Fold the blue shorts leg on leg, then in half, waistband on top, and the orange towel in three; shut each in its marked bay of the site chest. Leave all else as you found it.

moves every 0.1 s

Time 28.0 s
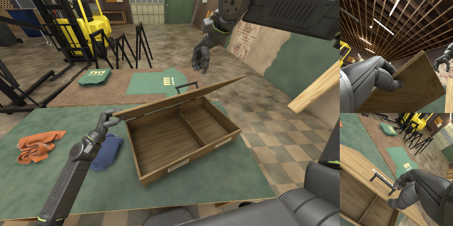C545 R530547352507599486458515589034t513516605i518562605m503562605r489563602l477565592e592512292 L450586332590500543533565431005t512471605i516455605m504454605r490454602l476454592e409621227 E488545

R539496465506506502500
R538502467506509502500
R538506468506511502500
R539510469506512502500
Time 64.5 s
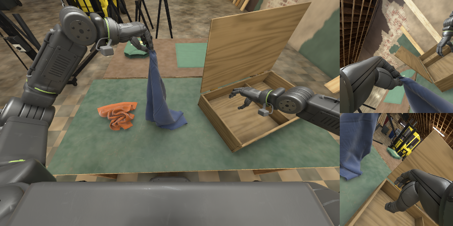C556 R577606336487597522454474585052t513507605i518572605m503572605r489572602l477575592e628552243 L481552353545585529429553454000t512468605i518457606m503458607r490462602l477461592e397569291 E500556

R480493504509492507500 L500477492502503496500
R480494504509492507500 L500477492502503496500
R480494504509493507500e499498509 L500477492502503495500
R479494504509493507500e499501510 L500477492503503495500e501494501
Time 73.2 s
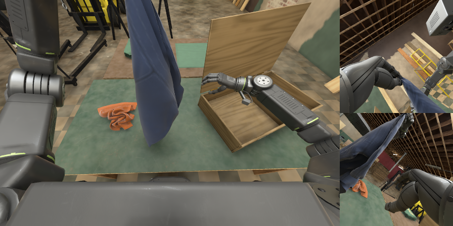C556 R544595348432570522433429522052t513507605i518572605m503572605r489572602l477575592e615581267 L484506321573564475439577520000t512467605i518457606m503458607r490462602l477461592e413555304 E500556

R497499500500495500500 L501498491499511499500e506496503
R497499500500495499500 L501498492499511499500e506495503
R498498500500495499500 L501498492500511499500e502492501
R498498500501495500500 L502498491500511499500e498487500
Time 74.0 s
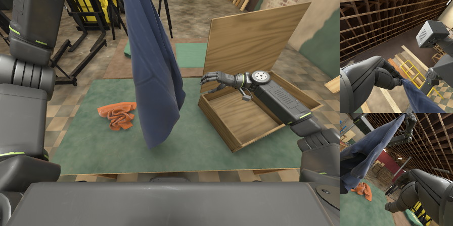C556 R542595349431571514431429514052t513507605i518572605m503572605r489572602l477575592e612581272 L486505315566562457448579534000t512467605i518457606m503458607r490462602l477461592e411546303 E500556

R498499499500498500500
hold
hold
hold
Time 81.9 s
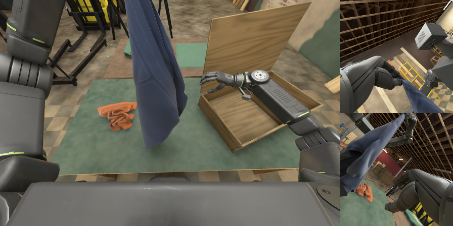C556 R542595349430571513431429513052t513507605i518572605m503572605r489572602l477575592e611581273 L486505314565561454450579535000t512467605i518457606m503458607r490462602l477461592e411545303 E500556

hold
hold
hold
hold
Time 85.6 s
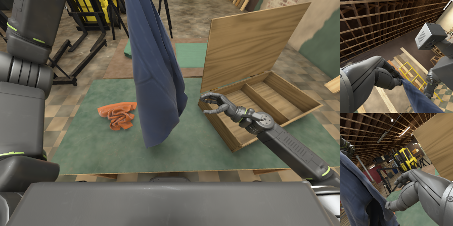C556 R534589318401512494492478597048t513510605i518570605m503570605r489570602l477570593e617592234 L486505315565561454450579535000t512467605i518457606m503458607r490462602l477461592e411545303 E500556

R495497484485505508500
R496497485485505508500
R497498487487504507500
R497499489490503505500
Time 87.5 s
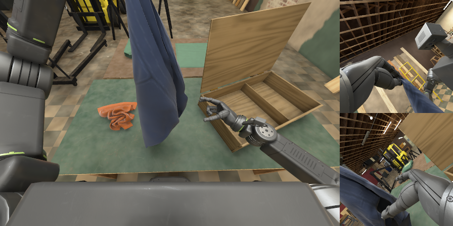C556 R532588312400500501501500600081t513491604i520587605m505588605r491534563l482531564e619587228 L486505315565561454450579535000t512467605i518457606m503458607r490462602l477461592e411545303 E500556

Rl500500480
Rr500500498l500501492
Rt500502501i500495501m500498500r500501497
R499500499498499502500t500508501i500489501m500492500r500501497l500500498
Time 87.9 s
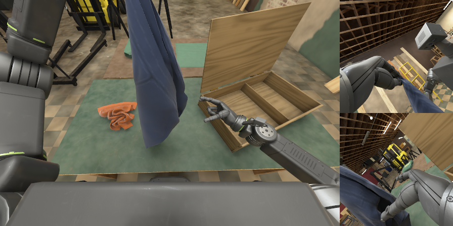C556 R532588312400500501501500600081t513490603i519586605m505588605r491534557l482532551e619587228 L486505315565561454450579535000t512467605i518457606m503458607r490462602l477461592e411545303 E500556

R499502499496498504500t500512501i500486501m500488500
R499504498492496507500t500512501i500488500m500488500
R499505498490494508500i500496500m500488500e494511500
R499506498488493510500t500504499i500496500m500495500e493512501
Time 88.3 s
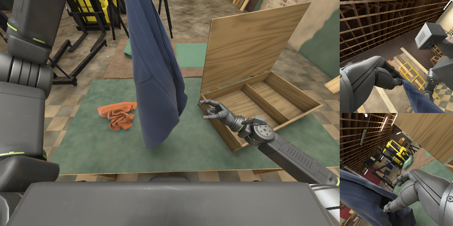C556 R532589312400492496495510599057t513504606i519573605m505573605r491534556l482533550e618589228 L486505315565561454450579535000t512467605i518457606m503458607r490462602l477461592e411545303 E500556

R499507498488493510500t500504498i500497500m500495500e493512502
R499507498488493511500t500498500i500498500m500498500e493512501
R499506497488493510500t500512500i500492500m500491499r500500498l501500499e491514500
R499506498487493510500t500504500i500499500m500499500r500500499l501500500
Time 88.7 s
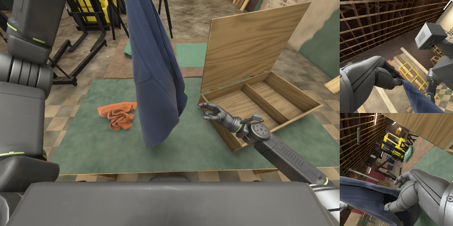C556 R532591311403478490485523596046t513509605i519567606m505567605r491534555l482533550e615593228 L486505315565561454450579535000t512467605i518457606m503458607r490462602l477461592e411545303 E500556

R499506497487493510500t501512499i500495499m500496499l500500499
R499507498487493510500t500498500i500503500m500503501r500500501l500500501e489514500
R499507497488493510500t500497500m500502500
R498507498488493511500
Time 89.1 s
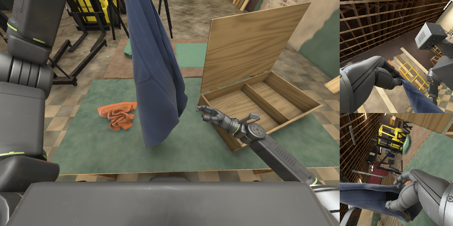C556 R531593310408464486473535590046t513510605i519569605m505569605r491534556l482533550e611598228 L486505315565561454450579535000t512467605i518457606m503458607r490462602l477461592e411545303 E500556

R498507497488493511500e487515500
R498507497487494510500m500501500e488514500
R498507497487494510500e490512501
R498507497487493510500e490511502
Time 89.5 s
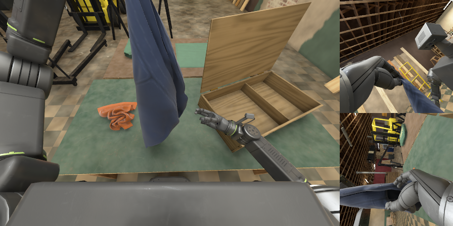C556 R531595310414450486461544581048t513509605i519570606m505570605r491534556l482533551e608603228 L486505315565561454450579535000t512467605i518457606m503458607r490462602l477461592e411545303 E500556

R499506497488493511500e488512501
R499506497488493511500e487512501
R498506497488493510500e487512500
R498507497488493510500e485513500
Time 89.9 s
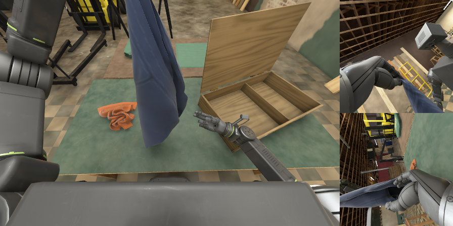C556 R531597309423437488448550570048t513509605i519570606m505570605r491534556l482533551e603607227 L486505315565561454450579535000t512467605i518457606m503458607r490462602l477461592e411545303 E500556

R498507497488493510500e486512500
R498507497488493510500e486512499
R498506497488493510500e485512499
R498506497487493511500e486511498
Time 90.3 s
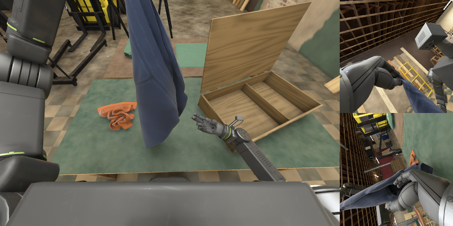C556 R531599309432427492437552557048t513509605i519570606m505570605r491534556l482533551e598611227 L486505315565561454450579535000t512467605i518457606m503458607r490462602l477461592e411545303 E500556

R498506497487493511500e485510498
R498506496487493511500e484510497
R498506496488493510500e485509498
R498506496488493510500e485509497
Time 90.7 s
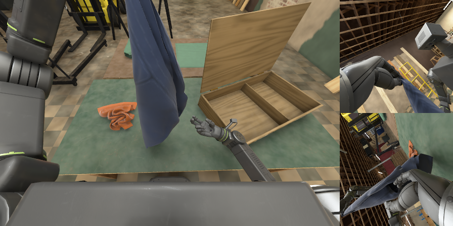C556 R531602308443418499425551543048t513509605i519570606m505570605r491534556l482533551e593614225 L486505315565561454450579535000t512467605i518457606m503458607r490462602l477461592e411545303 E500556

R498506497488493510500e484509497
R498506497488493510500e486508497
R498506496488493510500
R499505496489494509500
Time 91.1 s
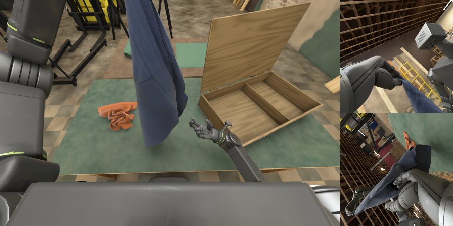C556 R530604308454412508416547529048t513509605i519570606m505570605r491534556l482533551e588617224 L486505315565561454450579535000t512467605i518457606m503458607r490462602l477461592e411545303 E500556

R499503497492496507500
R499502498495498504500
R499501499498499502500
R500500499
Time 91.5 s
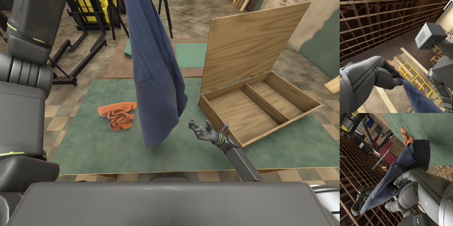C556 R530604308458410512413544524048t513509605i519570606m505570605r491534556l482533551e587618224 L486505315565561454450579535000t512467605i518457606m503458607r490462602l477461592e411545303 E500556

hold
hold
R496499498t500497500i500503500m500503500
R491500498
R484500499
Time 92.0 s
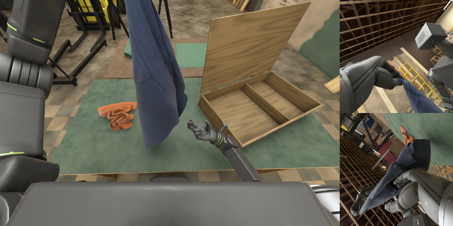C556 R528605307458410512413544524053t513507605i519572606m505572605r491534556l482533551e587618224 L486505315565561454450579535000t512467605i518457606m503458607r490462602l477461592e411545303 E500556

R480500500
R477500500
R476500499
R476500499
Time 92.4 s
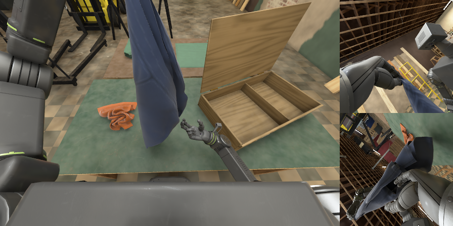C556 R521605308458410511413543524054t513506605i519572606m505573605r491534556l482533551e583620225 L486505315565561454450579535000t512467605i518457606m503458607r490462602l477461592e411545303 E500556

R477500499
R477500500
R477500500
R477499501
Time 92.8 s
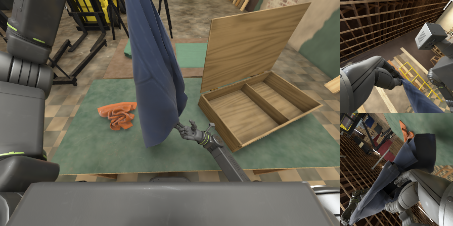C556 R512605308458410511413543524054t513506605i519572606m505573605r491534556l482533551e579622226 L486505315565561454450579535000t512467605i518457606m503458607r490462602l477461592e411545303 E500556

R478498501
R477497504
R477495505
R478493507
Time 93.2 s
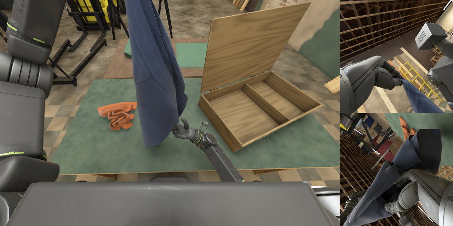C556 R504604310458410511413543524054t513506605i519572606m505573605r491534556l482533551e574624229 L486505315565561454450579535000t512467605i518457606m503458607r490462602l477461592e411545303 E500556

R480491507
R484488506
R487485504
R492485503
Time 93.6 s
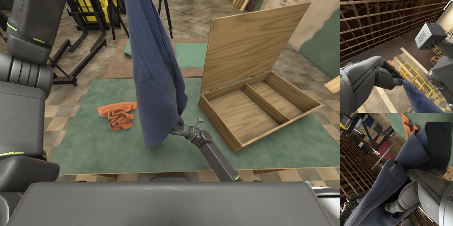C556 R499600312458410511413543524054t513506605i519572606m505573605r491534556l482533551e571625232 L486505315565561454450580535000t512467605i518457606m503458607r490462602l477461592e411545303 E500556

R495486502
R498491500
hold
hold
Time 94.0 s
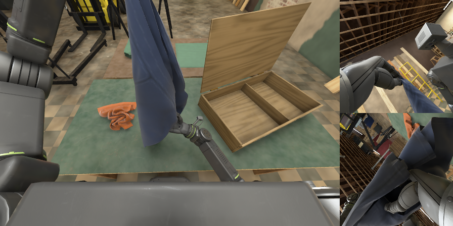C556 R498597313458410512413544524054t513506605i519572606m505573605r491534556l482533551e571625234 L486505315565561454450580535000t512467605i518457606m503458607r490462602l477461592e411545303 E500556

hold
hold
hold
hold
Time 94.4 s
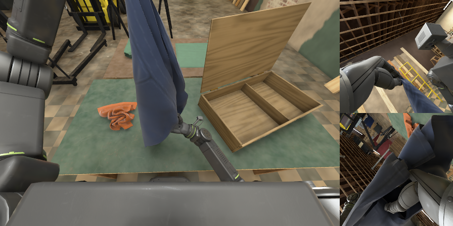C556 R498597313458410512413544524054t513506605i519572606m505573605r491534556l482533551e571625234 L486505315565561454450580535000t512467605i518457606m503458607r490462602l477461592e411545303 E500556

R501499499
hold
hold
hold
hold
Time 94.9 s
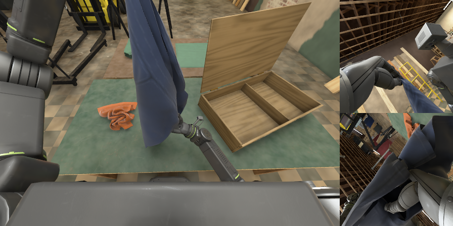C556 R498597313458410512413544524054t513506605i519572606m505573605r491534556l482533551e571625234 L486505315565561454450580535000t512467605i518457606m503458607r490462602l477461592e411545303 E500556

hold
hold
hold
hold
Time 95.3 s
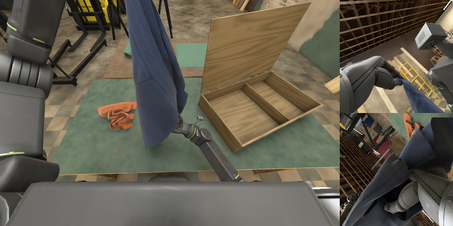C556 R498597313458410512413544524054t513506605i519572606m505573605r491534556l482533551e571625234 L486505315565561454450580535000t512467605i518457606m503458607r490462602l477461592e411545303 E500556

hold
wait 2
R500497500
R501494500
R501489501
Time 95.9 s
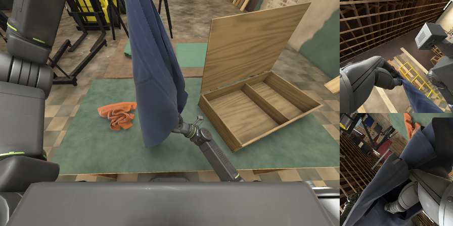C556 R498596313458410512413544524054t513506605i519572606m505573605r491534556l482533551e572625234 L486505315565561454450580535000t512467605i518457606m503458607r490462602l477461592e411545303 E500556

R501486501
R500484501
R501483501
R502483500
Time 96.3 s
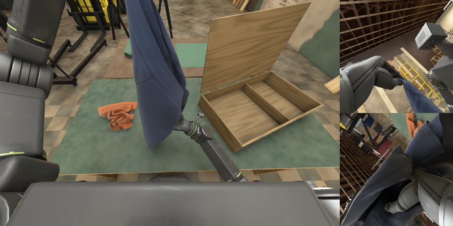C556 R498591314458410512413544524054t513506605i519572606m505573605r491534556l482533551e573624236 L486505315565561454450580535000t512467605i518457606m503458607r490462602l477461592e411545303 E500556

R504484500
R504487499
R504489499
hold
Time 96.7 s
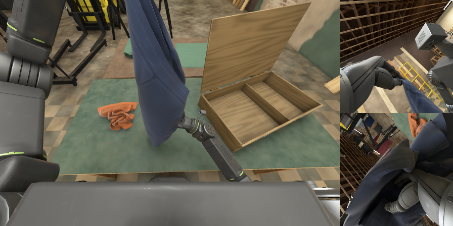C556 R499586314458410512413544524054t513506605i519572606m505573605r491534556l482533551e575623237 L486505315565561454450580535000t512467605i518457606m503458607r490462602l477461592e411545303 E500556

hold
hold
hold
hold
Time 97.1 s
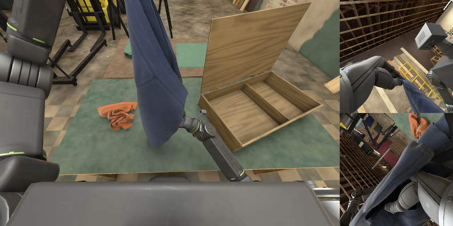C556 R499586314458410511413544524054t513506605i519572606m505573605r491534556l482533551e576623237 L486505315565561454450580535000t512467605i518457606m503458607r490462602l477461592e411545303 E500556

hold
hold
hold
hold
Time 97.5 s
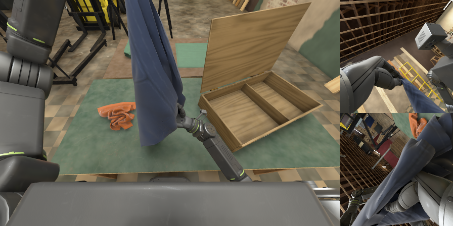C556 R499586314458410512413544524054t513506605i519572606m505573605r491534556l482533551e575623237 L486505315565561454450580535000t512467605i518457606m503458607r490462602l477461592e411545303 E500556

Rt500504500i500496500m500496500
Rm500495500
Rt500504500i500496500m500495500
Rt500504500i500496500m500495500
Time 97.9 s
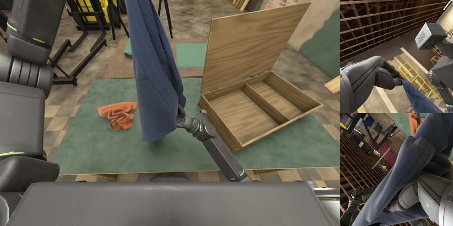C556 R499586314458410512413544524046t513510605i519569606m505568605r491534556l482533551e575623237 L486505315565561454450580535000t512467605i518457606m503458607r490462602l477461592e411545303 E500556

Rt500504500i500495500m500495500
Rt500504500i500495500m500495500
Rt500504500i500495500m500495500
Rt500504500i500495500m500495500
